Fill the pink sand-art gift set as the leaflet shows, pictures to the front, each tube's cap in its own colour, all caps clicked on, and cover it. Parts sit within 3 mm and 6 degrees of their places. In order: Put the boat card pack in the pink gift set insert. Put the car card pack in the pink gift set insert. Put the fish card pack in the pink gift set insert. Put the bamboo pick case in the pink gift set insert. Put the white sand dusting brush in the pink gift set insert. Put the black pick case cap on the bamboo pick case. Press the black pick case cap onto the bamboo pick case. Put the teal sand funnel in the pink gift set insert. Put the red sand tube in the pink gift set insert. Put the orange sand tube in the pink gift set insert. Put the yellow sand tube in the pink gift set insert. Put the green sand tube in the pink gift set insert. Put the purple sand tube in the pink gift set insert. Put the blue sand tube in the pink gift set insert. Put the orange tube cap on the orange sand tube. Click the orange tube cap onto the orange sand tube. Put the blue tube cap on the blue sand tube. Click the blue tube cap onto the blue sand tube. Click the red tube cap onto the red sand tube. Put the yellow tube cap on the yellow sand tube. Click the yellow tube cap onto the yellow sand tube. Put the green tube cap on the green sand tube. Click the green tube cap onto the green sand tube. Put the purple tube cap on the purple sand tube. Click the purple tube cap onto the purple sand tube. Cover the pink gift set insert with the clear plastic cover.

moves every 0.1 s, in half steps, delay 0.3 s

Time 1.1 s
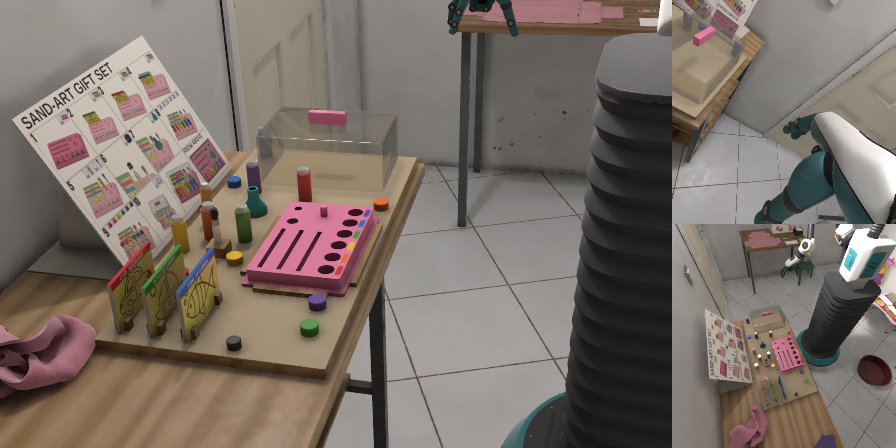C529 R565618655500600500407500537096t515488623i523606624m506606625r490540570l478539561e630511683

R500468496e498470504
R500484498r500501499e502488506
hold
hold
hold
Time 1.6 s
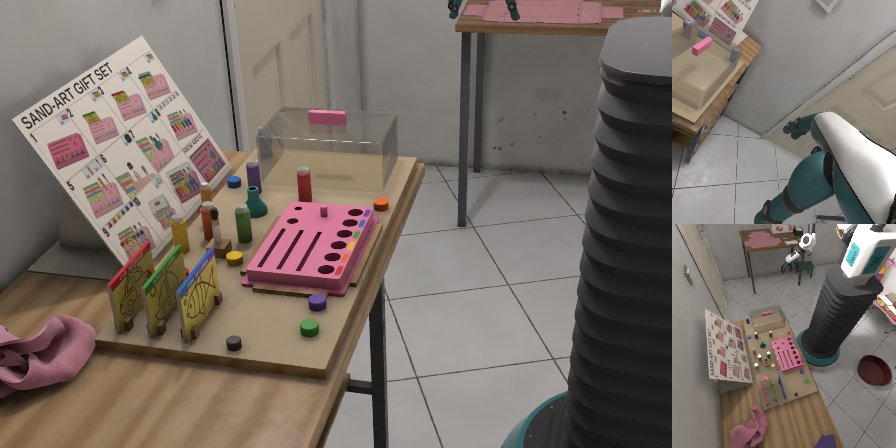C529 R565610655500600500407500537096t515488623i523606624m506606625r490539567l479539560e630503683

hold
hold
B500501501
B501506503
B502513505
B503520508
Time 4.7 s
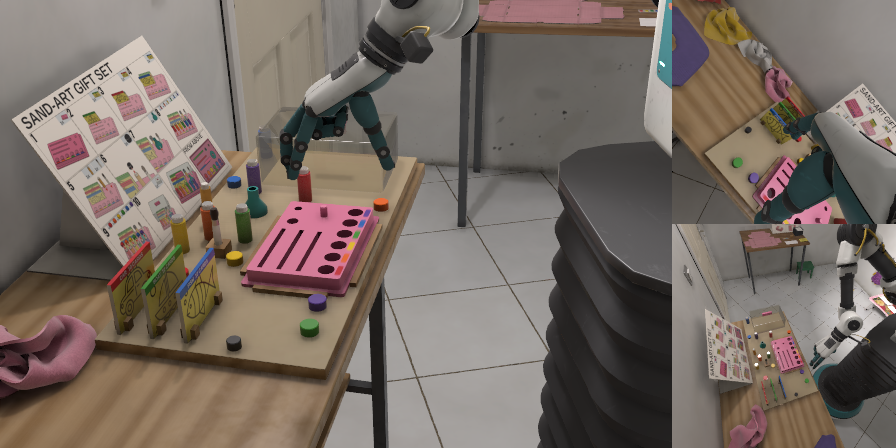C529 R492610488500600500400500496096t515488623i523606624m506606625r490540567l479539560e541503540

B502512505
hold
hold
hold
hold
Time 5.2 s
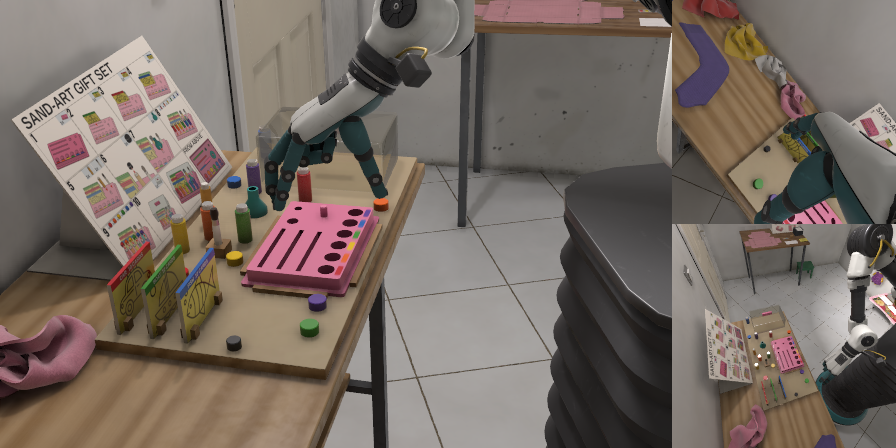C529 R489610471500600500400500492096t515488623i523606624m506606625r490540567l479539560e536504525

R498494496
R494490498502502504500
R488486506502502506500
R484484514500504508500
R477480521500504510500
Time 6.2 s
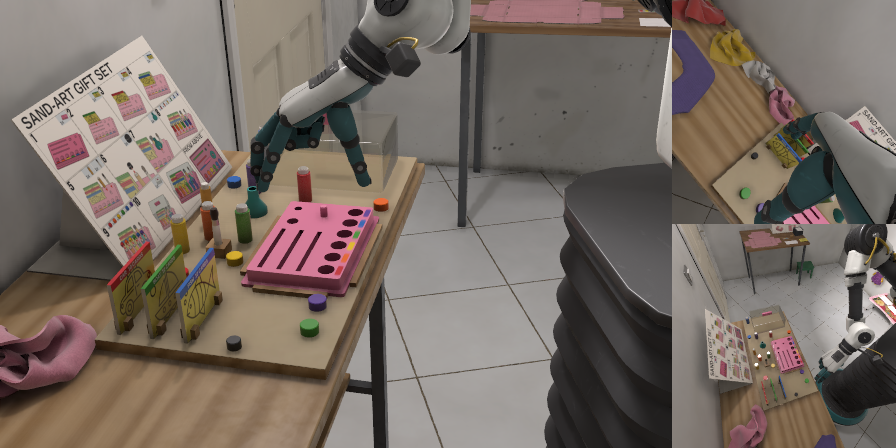C529 R485607475494600500400494494096t515488623i523606624m506606625r490540567l479539560e540506531

R469466555504514518500
R473466561504516516500
R476468565504518516500
R480472568504520516500
R484476570504520514500
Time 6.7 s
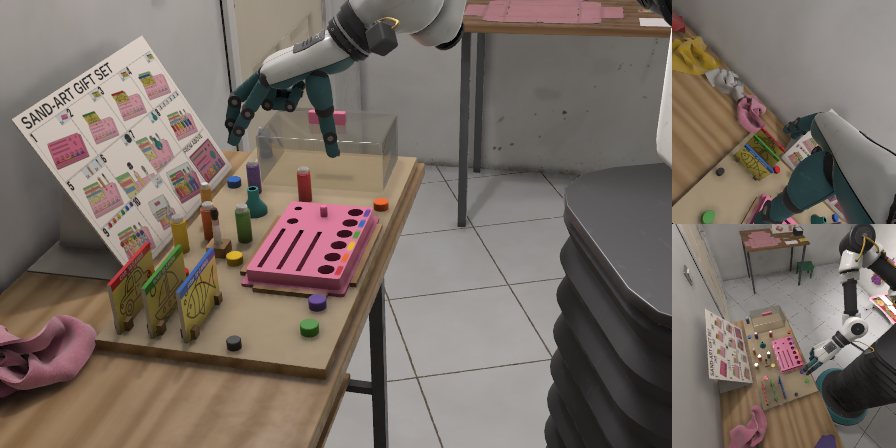C529 R476598488478598504403478505096t515488623i523606624m506606625r490540567l479539560e550515542

R488482570504522510500
R494488570504522508500
R498496568504522506500
R502504566502522504500
R509512560500522500500
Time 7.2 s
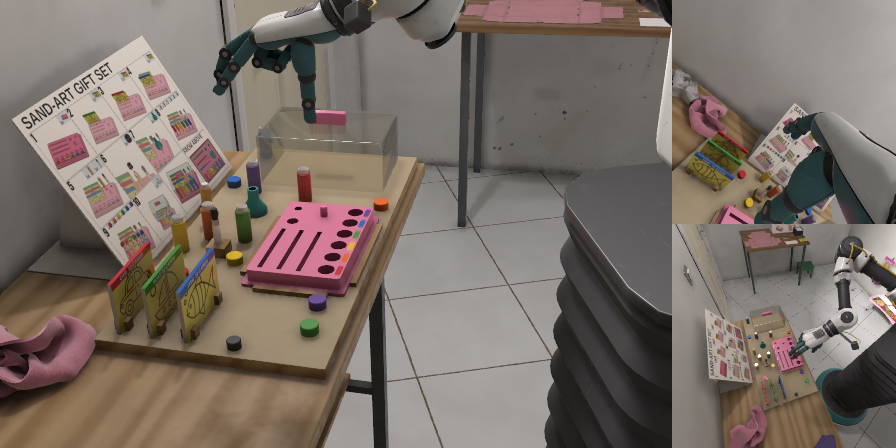C529 R471592506468594510408466520096t515488623i523606624m506606625r490540567l479539560e562533553

R511520552498522496500
R513526544498520494500
R515530536496518492500
R515536528494516490500e521620474
R516540518494512488500e513610468
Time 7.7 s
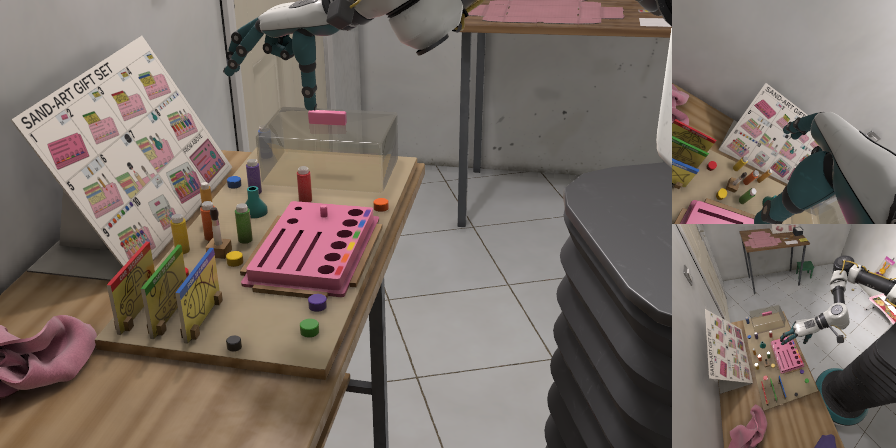C529 R472593521468593516413464535096t515488623i523606624m506606625r490540567l479539560e572557556

R514542508494510488500e507594462
R514542500492508488500e503588462
R512542492490506486500
R510542486490504486500
R508540480490502486500
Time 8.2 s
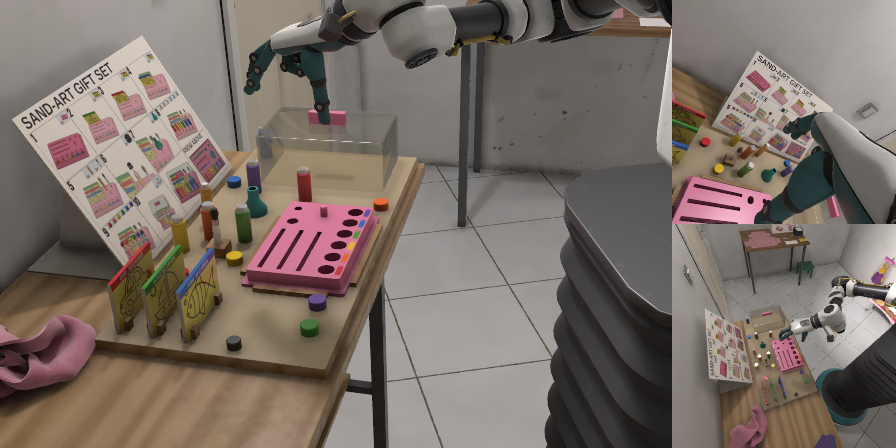C529 R476603530478596516416474548096t515488623i523606624m506606625r490540567l479539560e575582550

R509536478490502488500
R507530476490500488500
R507526476492498490500
R505522476494498492500
R503518478494498492500
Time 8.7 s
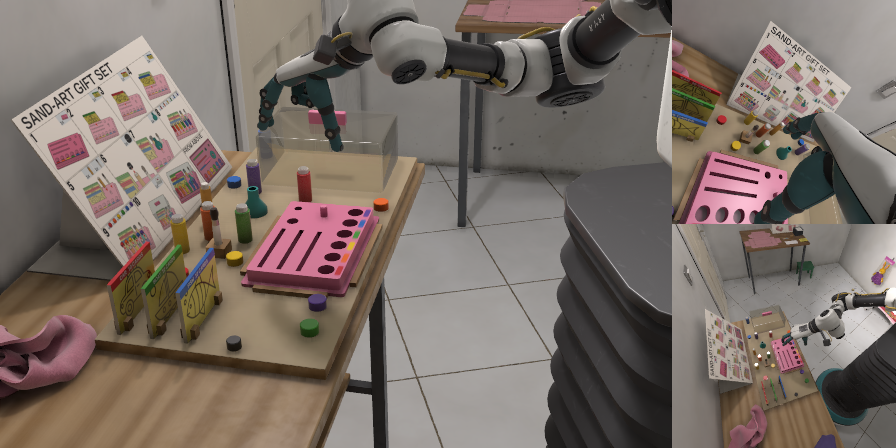C529 R480614527491599507416489553096t515488623i523606624m506606625r490540567l479539560e574600539

R502514480494498494500
R500508484496498496500
R502504490
R500500494
R500498496
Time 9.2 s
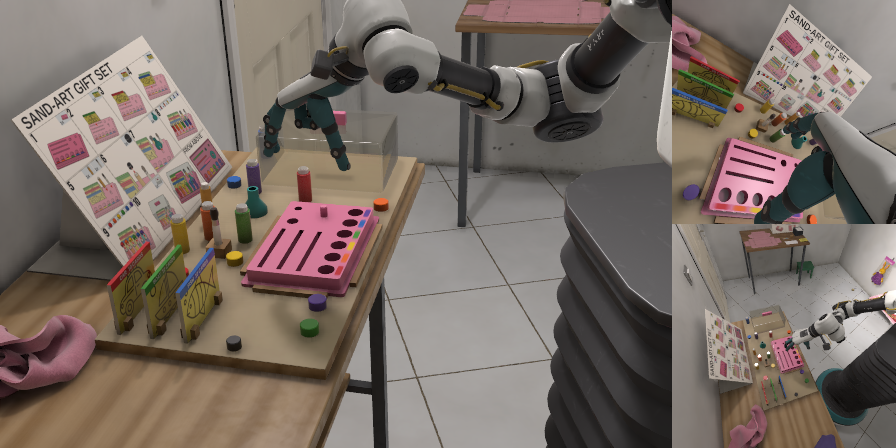C529 R481620522498600501415498552096t515488623i523606624m506606625r490540567l479539560e572609531

hold
hold
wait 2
R498496494
R498496492
R498496492
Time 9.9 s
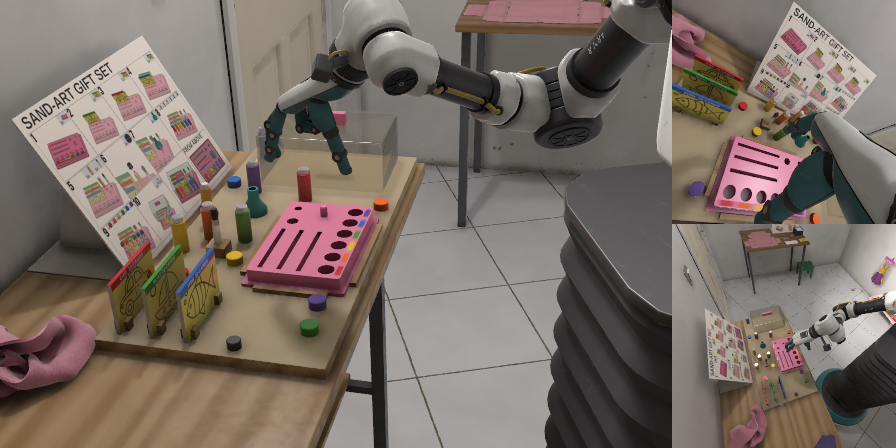C529 R482621521500600500414500552096t515488623i523606624m506606625r490540567l479539560e572610529

hold
hold
R498496496t500501500i500499500m500499500
R486496494t500512501i500485501m500488500
R470496487500498500500
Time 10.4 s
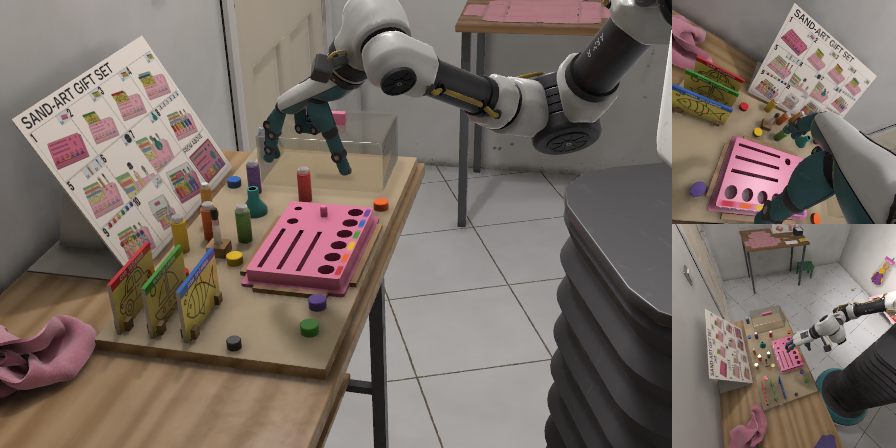C529 R482621520500600500414500552096t515488623i523606624m506606625r490540567l479539560e571611527

R444504479500494498500t500513501i501488500m500488500
R423512468500488498500t500511500i501489500m500488500
R409520464500486500500t500512500i500488500m500488500
R403524464500486500500t500512500i500488500m500488500
R405526466502486500500t500511500i500488500m500488500
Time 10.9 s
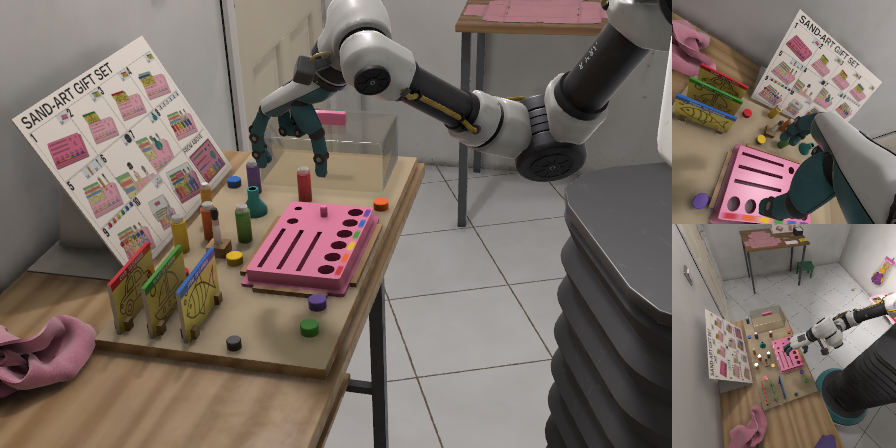C529 R474621518500600500413500549074t515502625i524589625m506592625r490540567l479539560e564616518

R407528464502484502500t500510500i500488500m500488500
R409530466502484502500t500509500i500489500m500488500
R409532466500486502500t500510500i500495500m500493500
R411534468500486502500t500509500i500497500m500494500
R419534470500488502500t500504500
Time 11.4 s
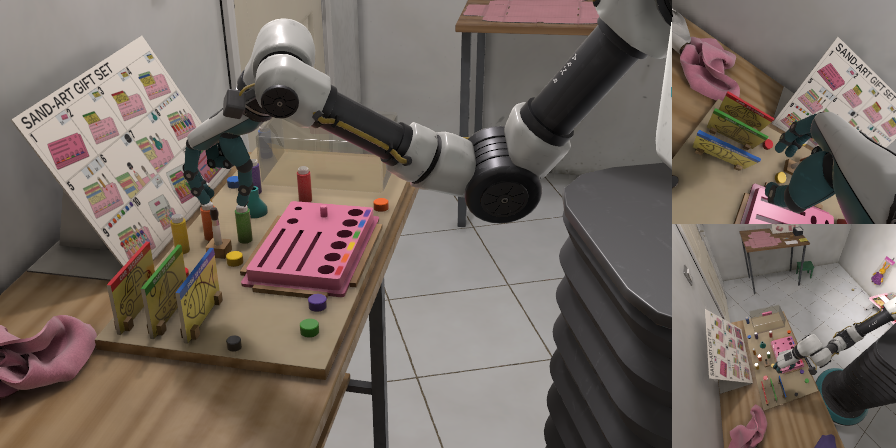C529 R450628509501600500407501537036t515520625i524569626m506572626r490540567l479539560e544618495

R440528479500492502500t500501499i500498499
R462522485t500507498i499496499m500496498r500500498l500501498
R484512494t500503499i500499500m500498499r500500499l500500499
R498502498502500502500t500506499i500498500m500497499r500500498l500500499
Rt501508498i500496499m500496499r500500497l500500497
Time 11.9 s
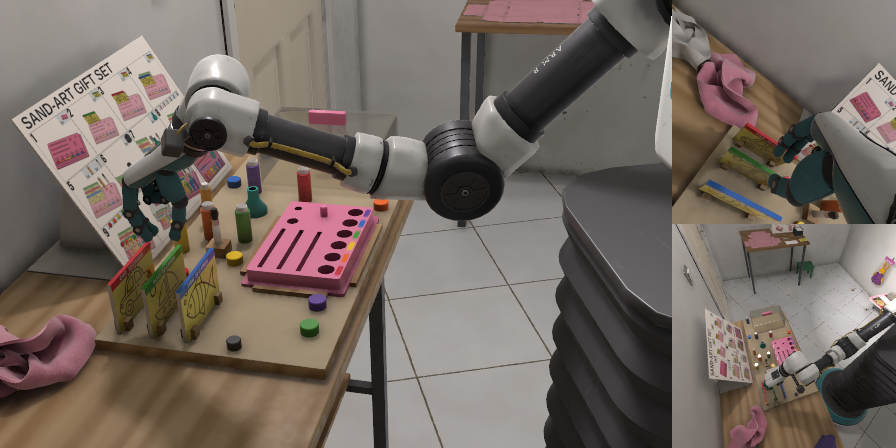C529 R431637502502600500404502528021t515528624i524563625m506564625r490540566l479539560e530611485

Rt500497501i500502500m500502501r500500501l500500501
Ri500503501
Rr500500502l500500502
hold
R504496500
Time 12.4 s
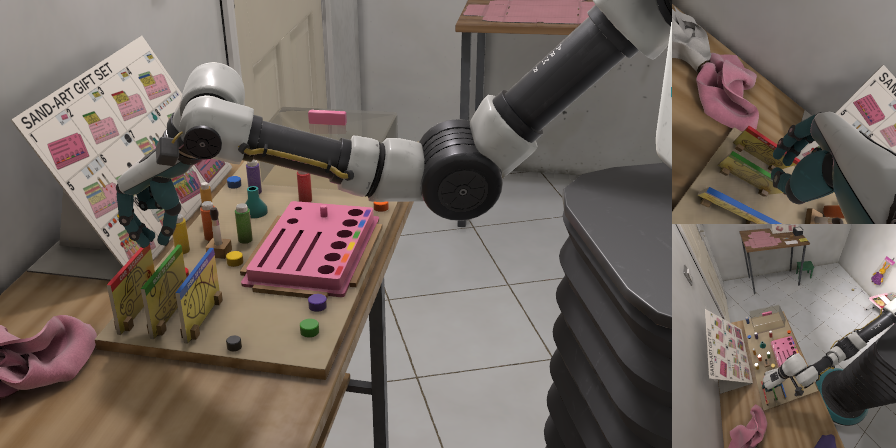C529 R429638502501600500404501528013t516534623i524562625m506562625r490540565l479539558e529610484

hold
hold
hold
R504508498
R504520498500500502500
R504536498
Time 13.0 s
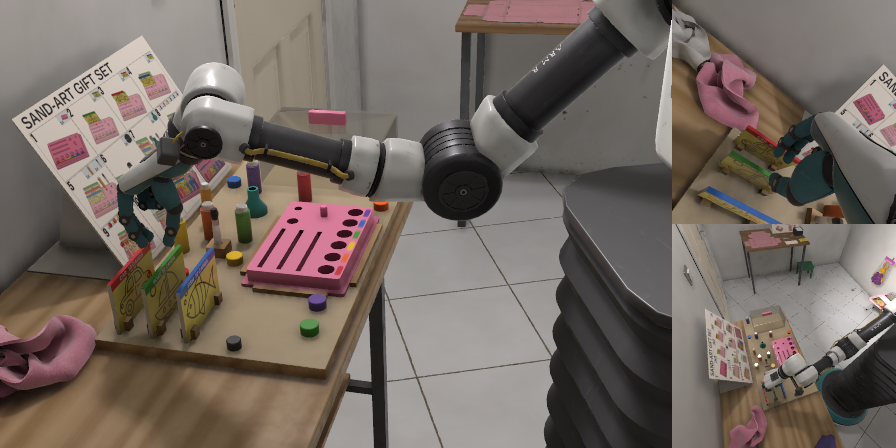C529 R430638502501600500404501528019t515530624i524564626m506564625r490540566l478539559e529610484

R502542498i500499500
R504540498t500505499i500497499m500498499
R504530498t500504500i500495500m500495500
R502514498t500504500i500495500
Ri500496500m500496500
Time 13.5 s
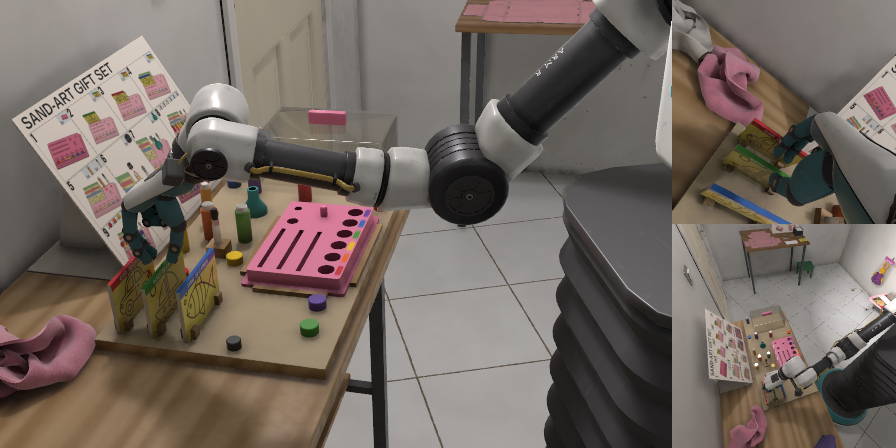C529 R430646502500600500404500528019t515530624i524563626m506564625r490540566l478539559e531612484

Rt500503500i500494500m500495500
R502496498t500503500i500495500m500495500
Rt500503500i500494500m500495500
Rt500499500i500499499m500495500
Rt500503499i499498499m500499499
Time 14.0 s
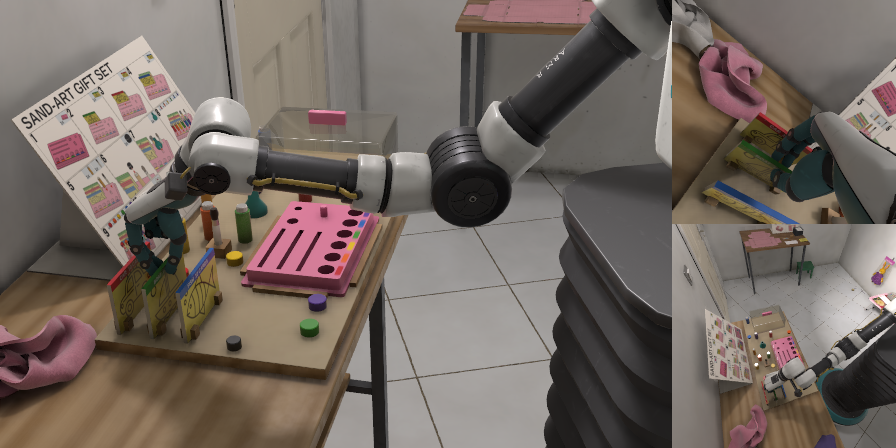C529 R430649502500600500404500528006t515535624i524556626m506556625r490540566l478539559e532613483

Rt501509497i499497498m500499498r500500498l501500499
Rt501513496i499495499m500498498r500500497l501500497
R502486498i499495498m500496498r500500497
R502468498i498494498r500500497l501500497
R504438498r500500497
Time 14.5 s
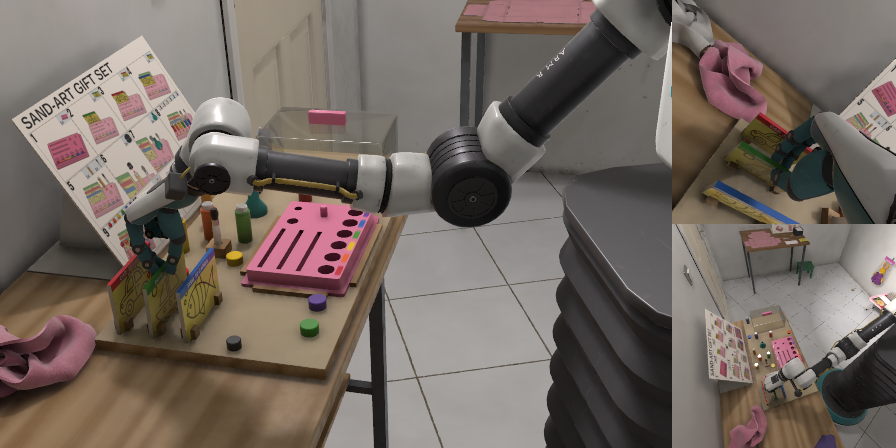C529 R430650502500600500404500528003t515536624i524553625m506554625r490540565l479539559e532613483

R506408500502500502500r500500497l500501498
R518392510504500506500r500500497l500500498
R535392525506500510500
R559416543506500512500m499495498r500501497l500501498
R579446558508502512500
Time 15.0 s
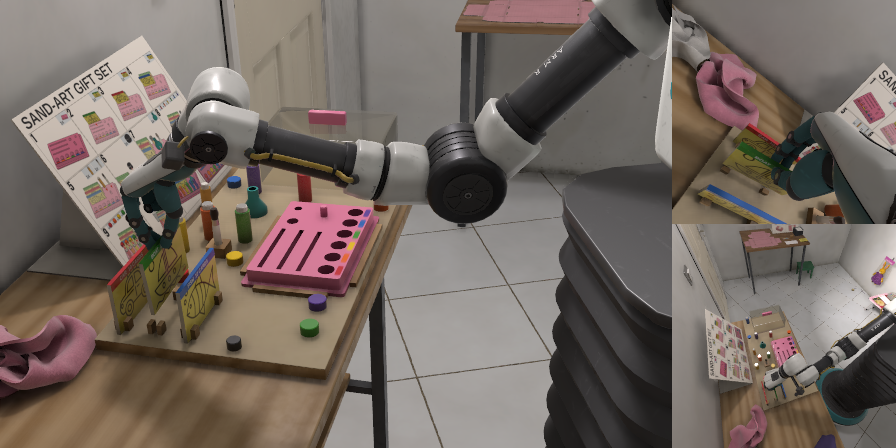C529 R430637502499600501404499528002t515537624i523553626m507554625r490540560l479540554e531612484

R592478568508502512500
R596504572508500512500r500501499l500501499
R594524570508500514500
R590538566508500514500
R583548558508500512500r499501499
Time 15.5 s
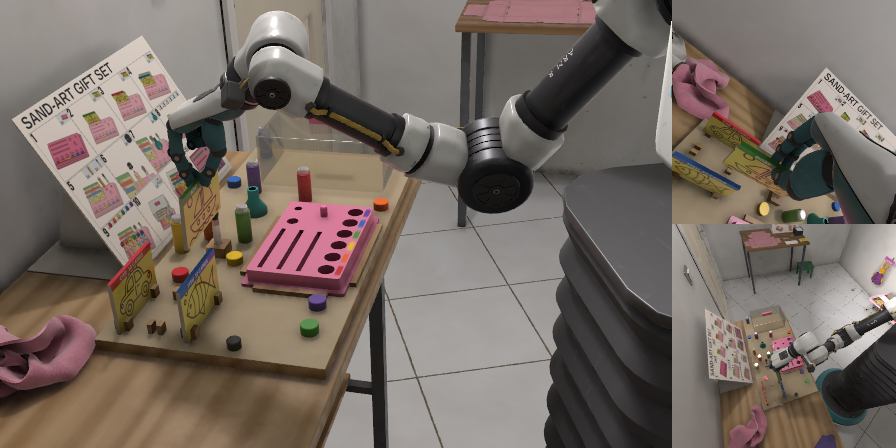C529 R444622514489599506405488528002t515537624i523553626m506554625r490541557l479541552e542616498

R571554550506500510500
R551554535504500508500
R528550519
R510536506
hold
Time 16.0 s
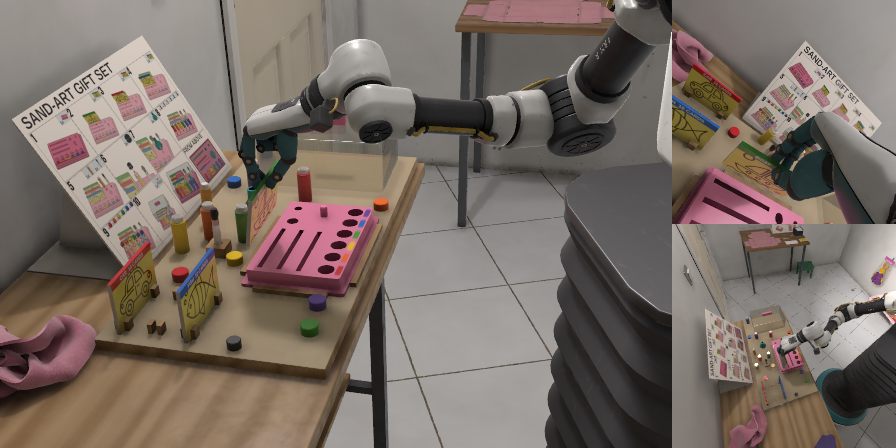C529 R465632530478597513407475527002t515537624i523554626m506554625r490542556l478542551e576612527

hold
hold
hold
R500498498502500500500
hold
R498498498498498502500
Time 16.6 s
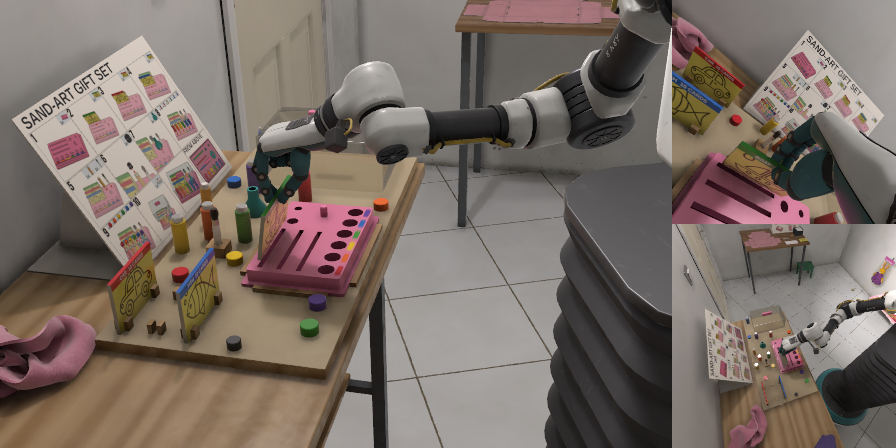C529 R469640533476596513407473527002t515537624i523554626m506554625r490542556l478542551e582611530

R498498498
R500502498
R502508496
R502510496
R502508496
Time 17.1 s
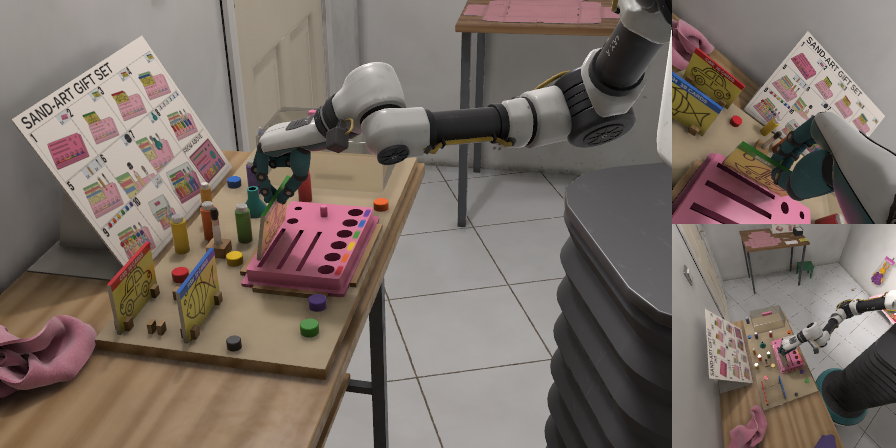C529 R468640533475596513407473526002t515537624i523554626m506554625r490542556l478542551e583610530

R504504496
hold
R502498498498500498500
R498498498498500496500
R492498498496500490500
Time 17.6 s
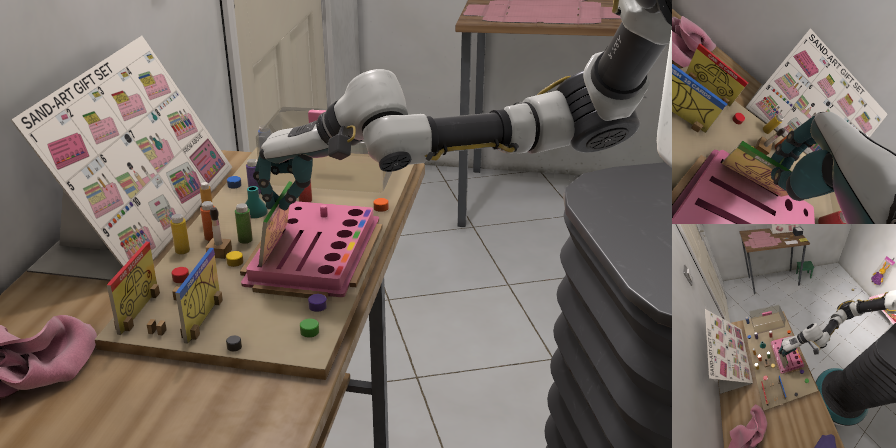C529 R469643533475596513407473526002t515537624i523554626m506554625r490542556l478542551e583612529

R486498498496500486500
R484496500496500484500
R484496500496500484500
R484496500496500484500
R486498500494500484500
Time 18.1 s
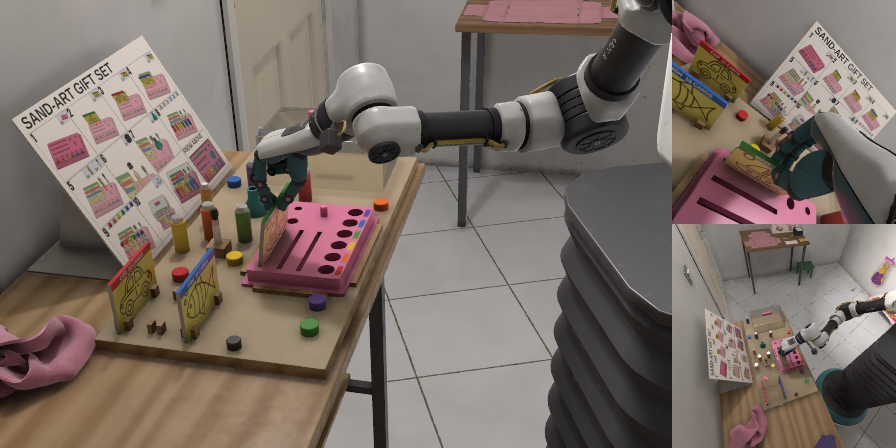C529 R468643533481598510406479527002t515537624i523554626m506554625r490542556l478542551e580612528

R486500500494500486500
R488500502494500488500
R494500502494500494500t500510497r500501500
R500502504494500498500
R504504506494500502500
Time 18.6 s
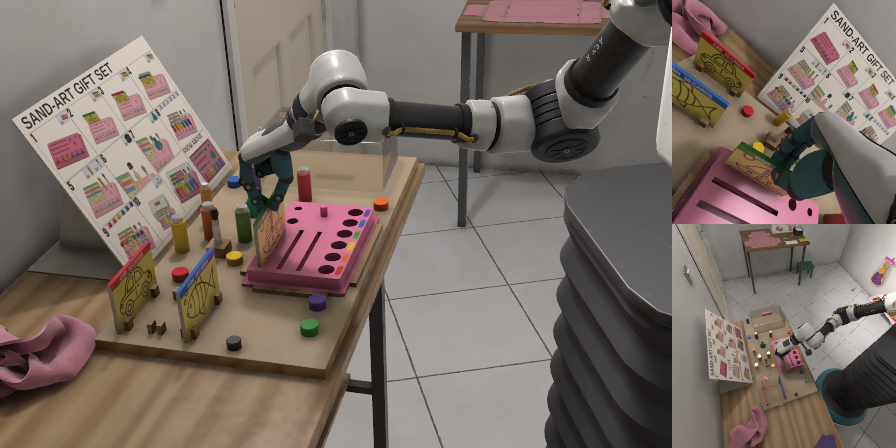C529 R465644533496600506404494527002t515537624i523554626m506554625r490542556l478542551e570613525

R504506506494500502500
R504508504496500502500
R502508502496500502500
R500508502
R500508500
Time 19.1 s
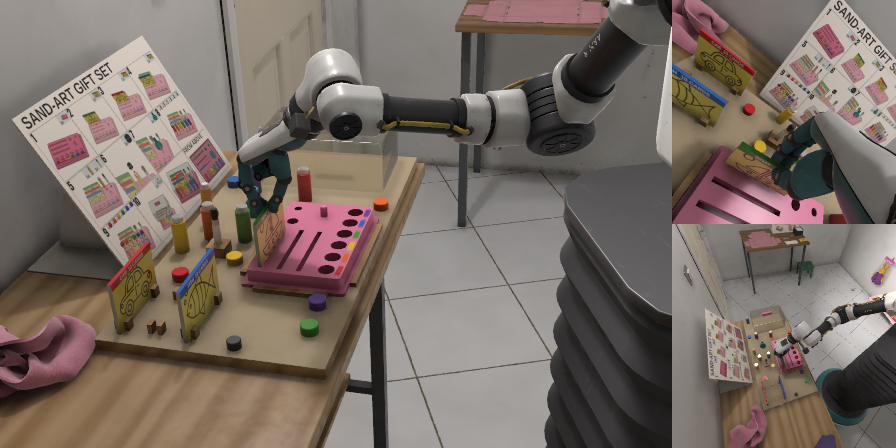C529 R464645535497600501404497528002t515537624i523553626m506554625r490543556l478542551e569611527

R500508498
hold
R502500498
hold
hold
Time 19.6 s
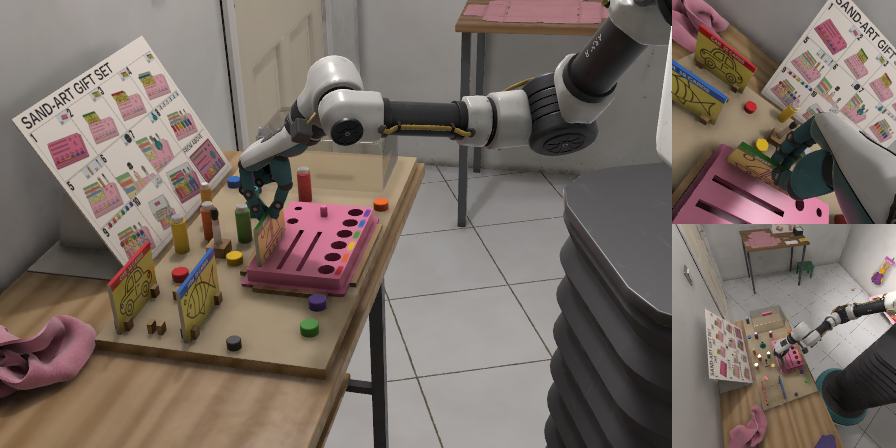C529 R464648535496600499404496528002t515537624i523553626m506554625r490543556l478542551e570611527

hold
Rt500505499i500497499m500497499
Rt500501500i500499500m500499500
Rt500498500i500502500m500502500
R500496498t500496500i500504500m500504500
R500480498t500496500i500506500m500505500
R496458496i500506500m500505500r500500501l500500501
R478434483t501500500r500499502
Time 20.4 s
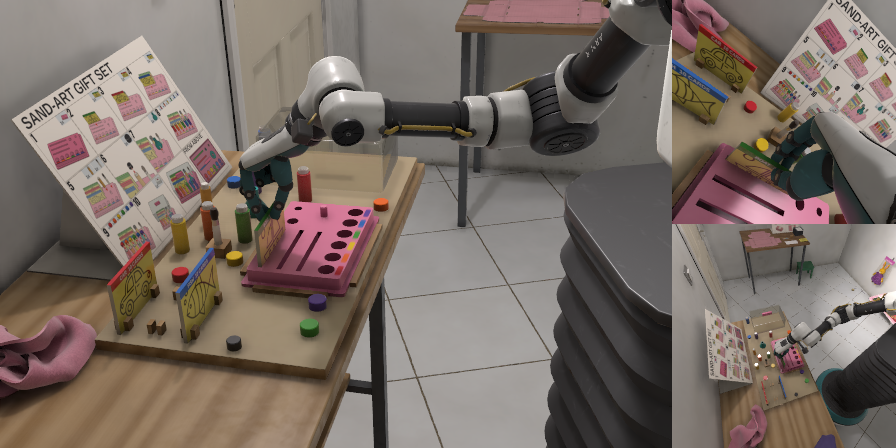C529 R465648535496600499404496528003t515536624i523554626m506554625r490543556l478542551e570611527

R457422471500500498500t500498500i500505500m500505500r500498506l501498505
R431430454t500498500i500503500r500499504l500499503
R413454444502500496500l501497504
R403476436r500500502l501498503
R400490434l501499503
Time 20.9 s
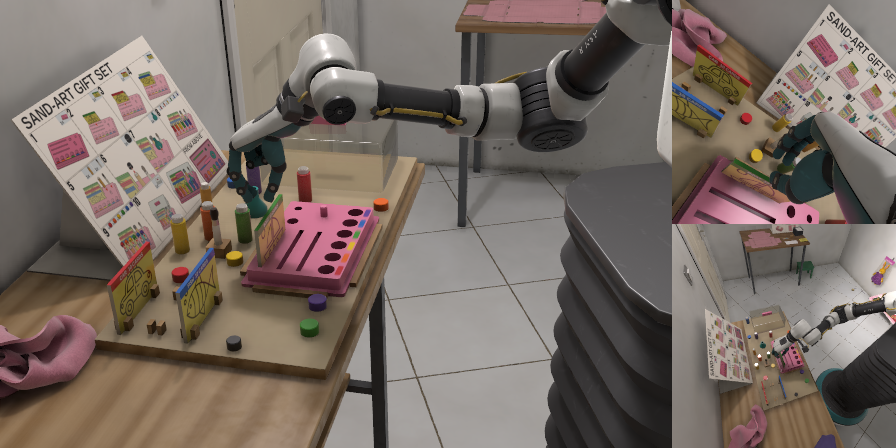C529 R462640534496600499404496528014t515532624i523561626m506561625r490542558l478541552e564610526

R402502434502502498500r500500502
R404510434r500500502
R407516436502500498500r500500502l500501501
R413522442
R433524454r500499501
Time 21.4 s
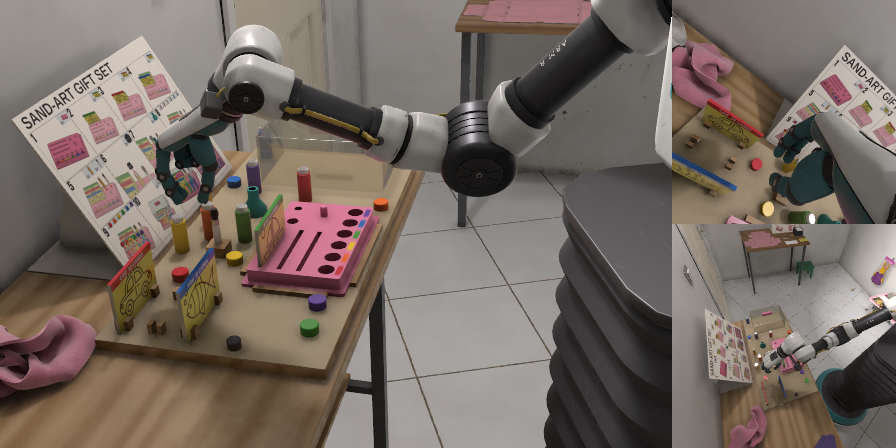C529 R437632518499600499404499528019t515530624i523564626m506564625r490541563l479538558e535611500

R457522469r500499501
R480514488
R496504496
hold
hold
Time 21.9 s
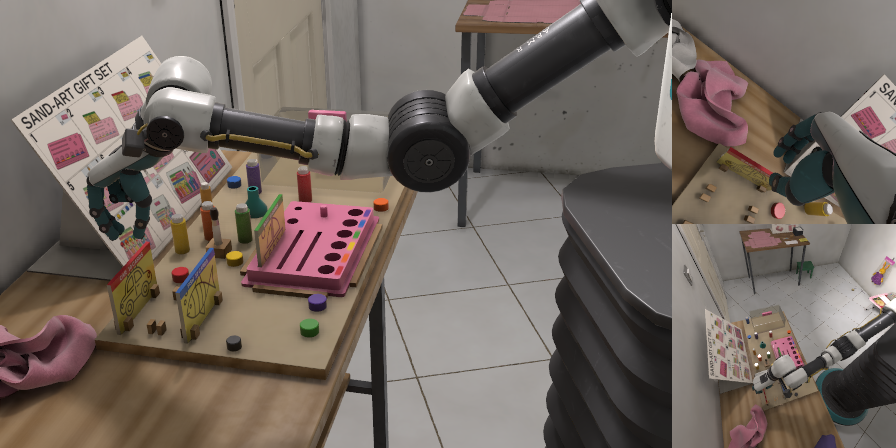C529 R418638506501600500404501528019t515530624i523564626m506564625r490540566l479539559e519600484

hold
R504508498
R506522500
R506536500
R504542500i500499500
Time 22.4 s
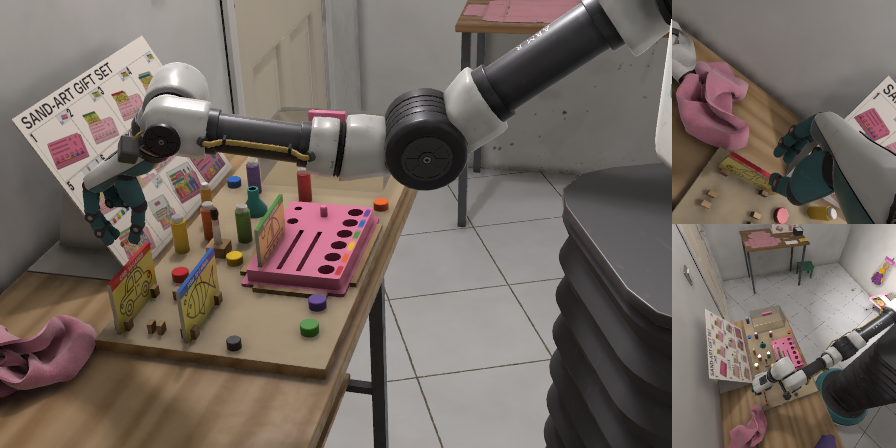C529 R417638505500600500404500528019t515530624i523564626m506564625r490540566l479539559e519599483

R504538498t501505499i500497499m500498499r500500499
R504530498t500505500i500495500m500495500r500501500
R502514498500500500500i500495500
Rt500503500i500496500m500496500r500500501
Rt500504500i500494500m500495500
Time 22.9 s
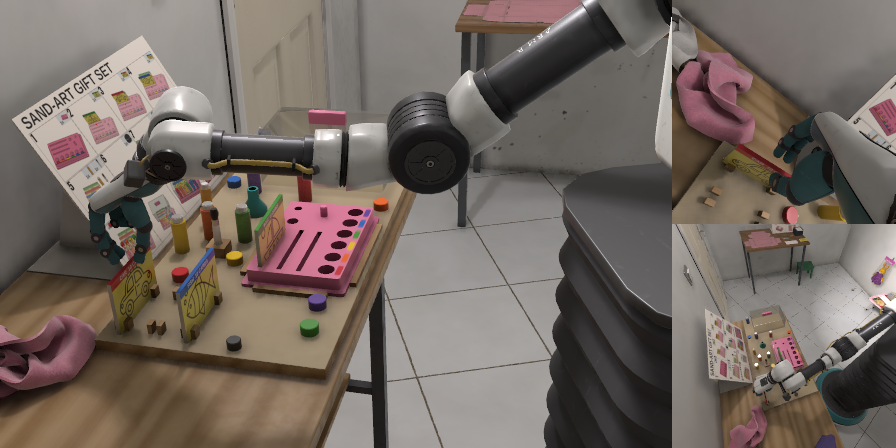C529 R418647506500600500404500528017t515531624i523562625m506564625r490540566l479539559e520601483

Rm500495500
Rt500504500i500494500m500495500
Rt500499500i500500499m500495500
Rt500504499i500497499m500499499
Rt501509497i499496498m500498498r500500498l500500499
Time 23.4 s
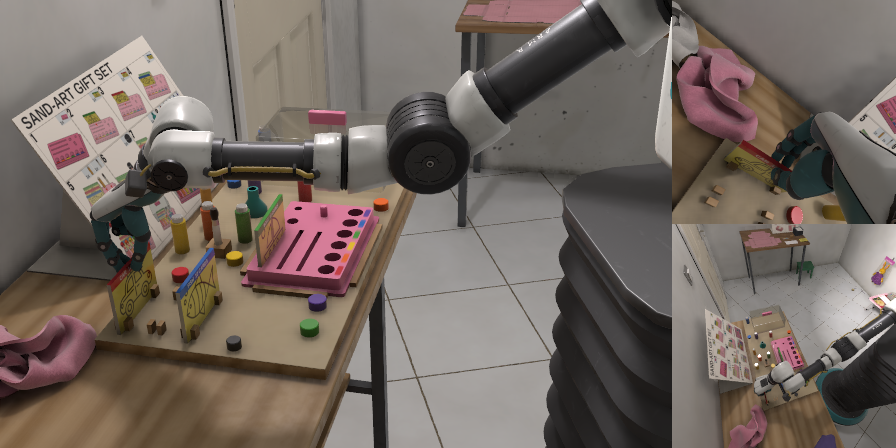C529 R418650506500600500404500528005t515537624i524556626m506557625r490540566l479539559e520601483

Rt501514495i499494498m500497497r500500497l501500497
R502486498m500496498r500500497
R504470498t501512496i498493498m500495498r500500497l501501497
R504442498r500500497
R504414498r500500497l500500498
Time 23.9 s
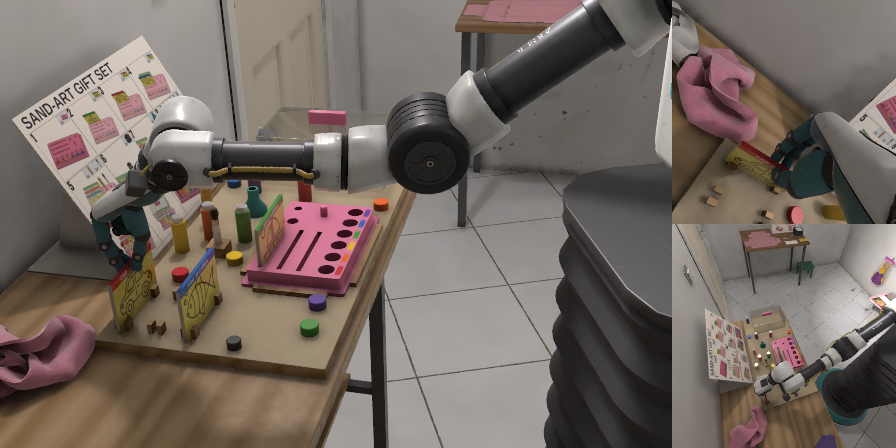C529 R418650506500600500404500528002t515537624i524554626m506555625r490540565l479539558e520601483

R518400504502500502500r500500497l500500498
R544404517504500504500
R571420530506500508500r500501497l500501498
R591436536506500510500
R601452540506500510500
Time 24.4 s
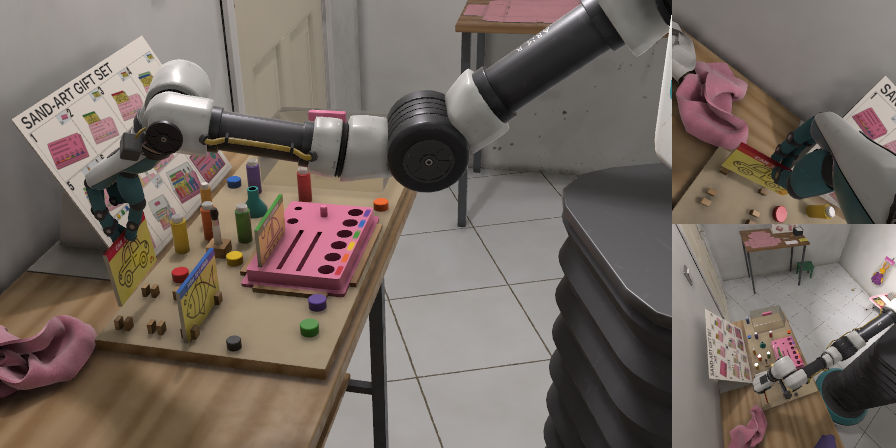C529 R419635506499600500404499528002t515538624i524554626m507555625r490540560l479540554e520601484

R607462543506500510500r499501499l500501499
R609472545506500510500
R611480545506502510500
R607490543506502510500r500501499l500500499
R601500540506500510500
